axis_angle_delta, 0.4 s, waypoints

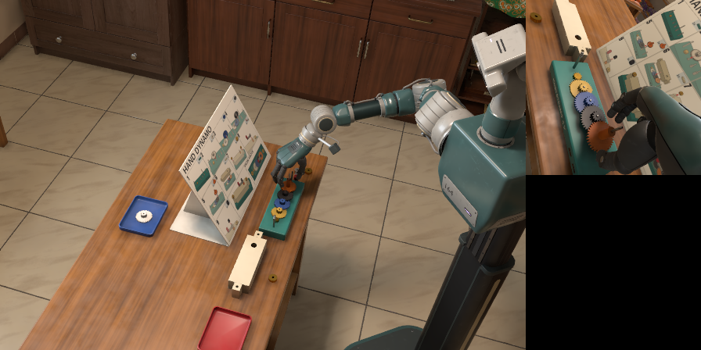R 288 -477 92, 0 0 -100, 100 8 0, 49, tips 15 14 125, 24 78 125, 6 78 125, -10 40 66, -21 40 59. Base. Camera 969 752 1481, -31 -64 -70, -92 38 6

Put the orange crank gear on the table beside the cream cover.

position: 0.1 0.0 -0.4; rotation: 0.00 -0.98 -0.19 0.3; gripper: 3.2; thumb: 0.1 0.5 0.0; index: 0.0 -0.8 0.0; middle: 0.0 -0.8 0.0; ring: 0.0 0.0 0.0; little: -0.1 0.0 -0.1
base: 0.0 0.0 0.0
